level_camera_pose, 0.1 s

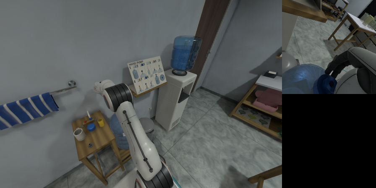R -182 654 608, 0 100 0, 98 0 -21, 72, tips 21 19 176, 34 113 178, 9 112 178, -14 58 86, -31 57 78. Base. Camera 698, 0 60 80, 100 0 0
R454663402500600500598500479072t500500500i500500500m500500500r500500500l500500500 B500500500

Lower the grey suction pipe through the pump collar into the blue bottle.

R454661402500600500598500479074t501498500i500503500m500503500r500499507l500499505
